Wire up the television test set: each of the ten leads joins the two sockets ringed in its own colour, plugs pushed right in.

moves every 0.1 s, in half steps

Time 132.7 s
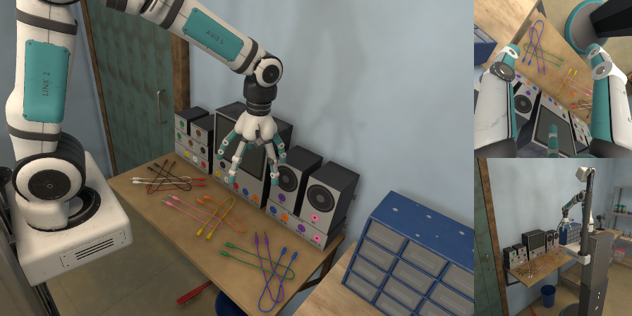C533 R519611421500600500440500580158t500410647i585472647m553573647r447573647l415472647e435504384

R500498497
B502502506
B506506521
B510510539
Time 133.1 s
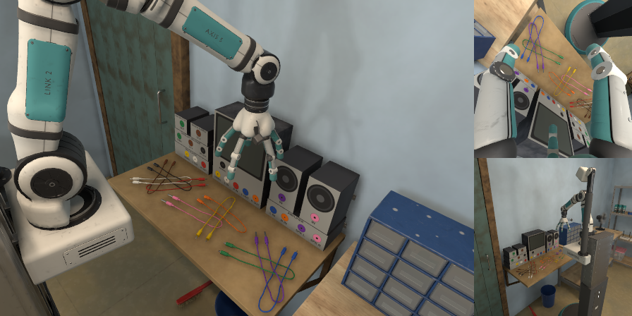C533 R517611427500600500437500578158t500410647i585472647m553573647r447573647l415472647e435504386

B512513549
B513514549
B511511540
B506506523
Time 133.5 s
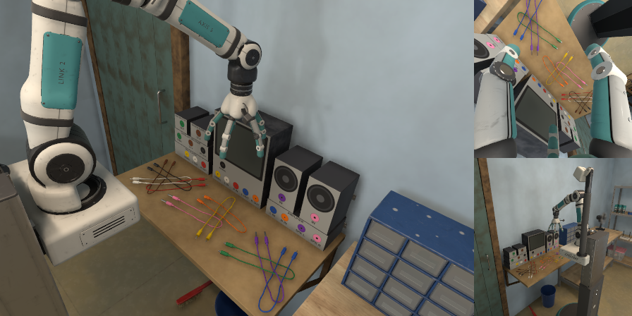C533 R508612451500600500427500569158t500410647i585472647m553573647r447573647l415472647e432504398

hold
hold
hold
hold
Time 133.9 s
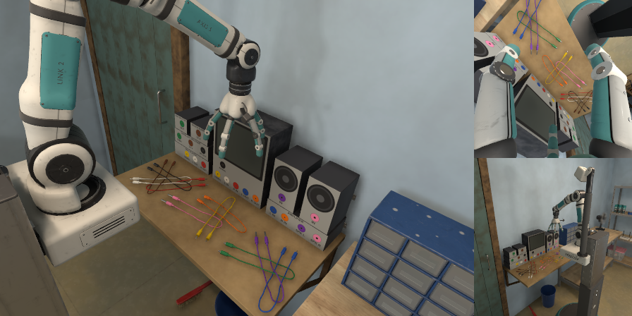C533 R508611450500600500427500568158t500410647i585472647m553573647r447573647l415472647e432504399

hold
hold
hold
hold
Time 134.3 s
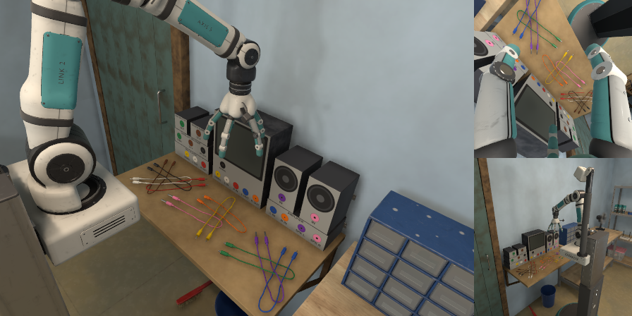C533 R508611450500600500427500568158t500410647i585472647m553573647r447573647l415472647e432504399

R501500496500512500500t500502500i498501500m499498500r501498500l502501500
R503502494501526499500t500505500i495502500m497496500r503496500l505502500
R506504494503532497500t500509500i492503500m495493500r505493500l508503500
R509508492503536497500t500510500i491503500m494492500r506492500l509503500
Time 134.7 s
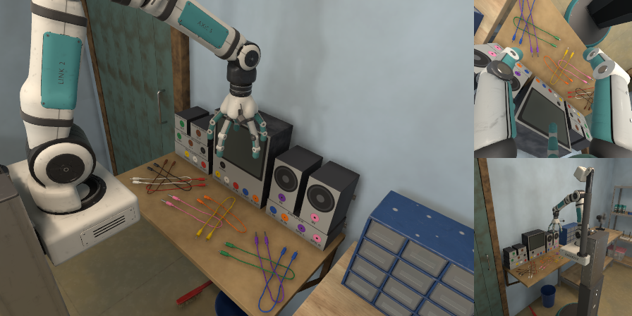C533 R509612450501600501442500581149t500417647i579475647m549567647r451567647l421475647e432504399

R512510489504540496500t500509500i490503500m494492500r506492500l510503500
R514512486504542496500t500507500i490503500m494492500r506492500l510503500
R516516485506544494500t500506500i490503500m494491500r506491500l510503500
R520520483507548493500t500506500i490503500m494491500r506491500l510503500
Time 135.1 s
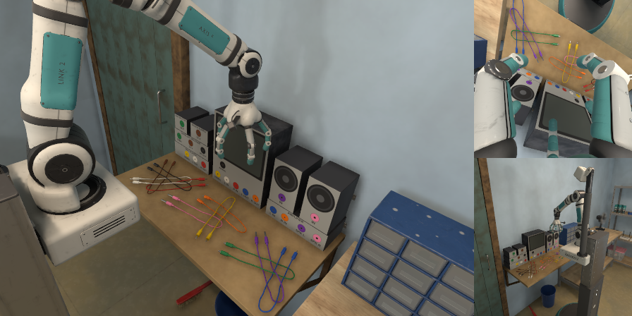C533 R513616447506600504472498596126t500427647i566478647m541556647r459556647l434478647e433505398

R523520481507552493500t500506500i490503500m494491500r506491500l510503500
R524520479509554492500t500507500i490503500m493491500r507491500l510503500
R526522478511556492500t500508500i489503500m493491500r507491500l511503500
R529522478513558493500t500508500i489504500m493491500r507491500l511504500
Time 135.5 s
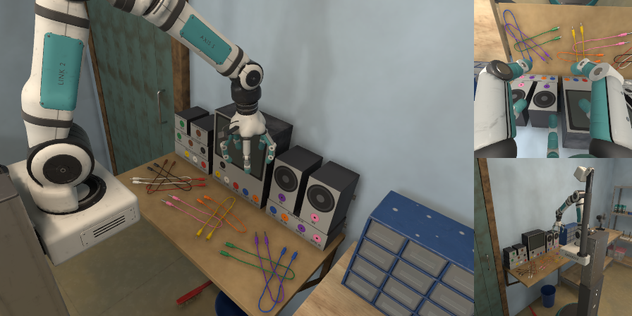C533 R519621443513599507514491599102t500436647i554482647m533546647r467546647l446482647e434505398

R532524475514560492500t500508500i489504500m493491500r507491500l511504500
R532526472514562492500t500508500i489504500m493491500r507491500l511504500
R533524471517564492500t500509500i489504500m493490500r507490500l511504500
R535524470520566492500t500509500i489504500m493490500r507490500l511504500
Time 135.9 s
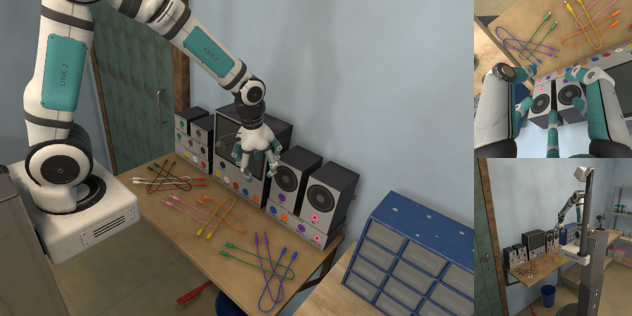C533 R527627438523597511557477579077t500447647i541487647m525535647r475535647l459487647e437505398

R537526467521566491500t500510500i489504500m493490500r507490500l511504500
R539526465521566491500t500511500i489503500m493490500r507490500l511503500
R540524464524566491500t500511499i488503499m493490499r507490499l512503499
R540524464527566491500t500511499i494502499m496495499r504495499l506502499
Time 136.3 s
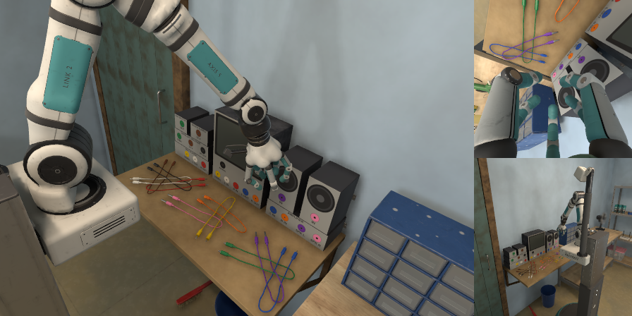C533 R536633431536593513585462536050t500460647i528491647m517524647r483524647l472491647e442507397

R540522461530566491500t500511500i495502500m497496500r503496500l505502500
R540522458530566491500t500511500i497501500m499498500l503501500
R542522457531566489500t500502499i494502498m496495498r504495498l506502498
R543522456533564491500t500512494i480506490m488483490r512483490l520506490
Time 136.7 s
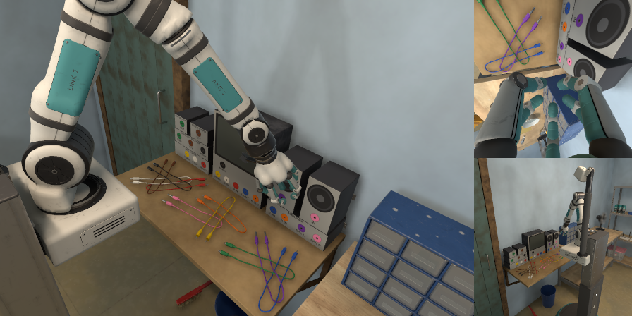C533 R546638422548587513587454481036t500470646i523493646m514519646r486519646l477493646e448509396

R543522453534564489500t500502500i500500501m500501500r500501500l500500501
R543522453537562489500i505498503l495498503
R541522453537560489500t500498504m506509505r494509505
R539520451538558488500t500505498i493502496m496494497r504494497l507502496
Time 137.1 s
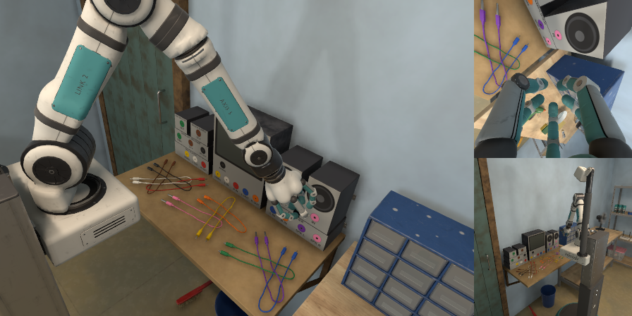C533 R557643412560579510562461432035t500473647i523492647m514520646r486520646l477492647e456512395

R538520450538556488500t500502500i502500500m501501500r499501500l498500500
R535520450538554488500m502502501r498502501
R533520454538546488500i506498502
R532520461536536488500l497499501
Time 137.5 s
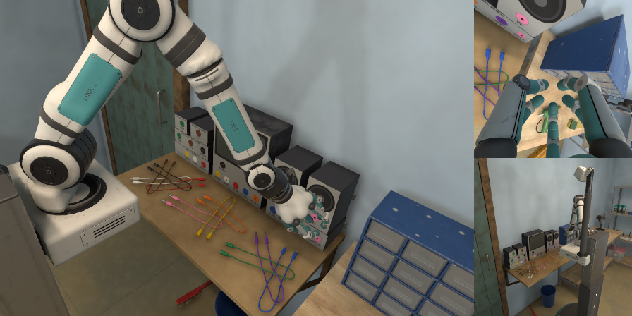C533 R565647402570571508529482406035t500474646i524492646m515521646r485521647l476493646e464517392

R527522474530524488500
R523524486526512489500
R518532505523500492500
R512540521520488495500
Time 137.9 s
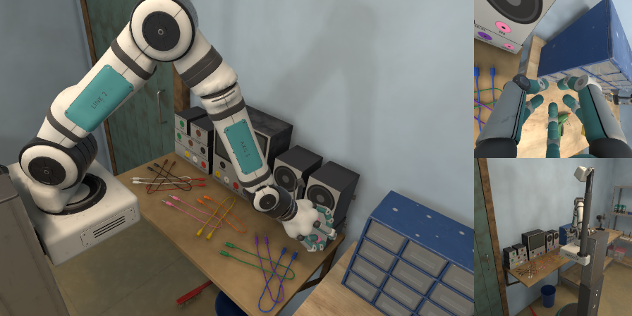C533 R571654401575564517523499403036t500474646i525492646m515521647r485521647l475492646e473524389

R504550538518478499500
R493558551517472503500
R482566556513466507500
R473570559511464512500
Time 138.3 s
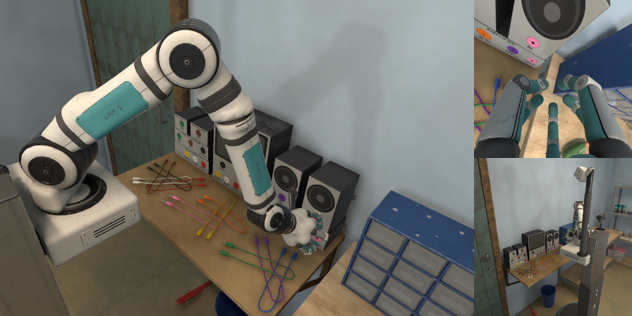C533 R569668413566564540544511411036t500474646i525492646m515521647r485521647l475492646e483534388

R464574557510462516500
R457574553507462516500
R455572546502466517500
R455568537500468517500
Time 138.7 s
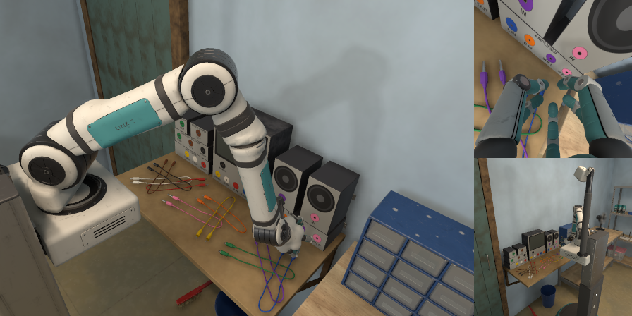C533 R559685425544569558563521426036t500474646i525492646m515521647r485521647l475492646e492546388

R461560529497468511500
R471550522493470504500
R483538517493478501500
R493528513496488501500
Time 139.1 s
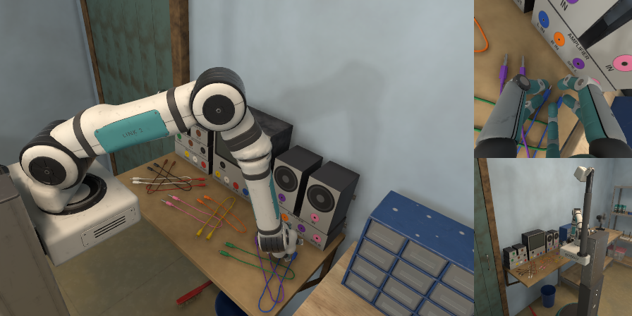C533 R554696430530573562576521438036t500474646i525492646m515521647r485521647l475492646e496555390

R500516508
R500508506500498500500
R500502503
hold
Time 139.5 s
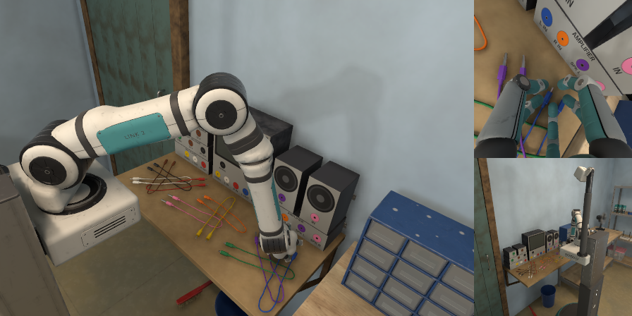C533 R554698431529573562577521439036t500474646i525492646m515521647r485521647l475492646e497558391

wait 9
R496496499
hold
hold
hold
R499498499500502500500t500503500i497501500m498497500r502497500l503501500
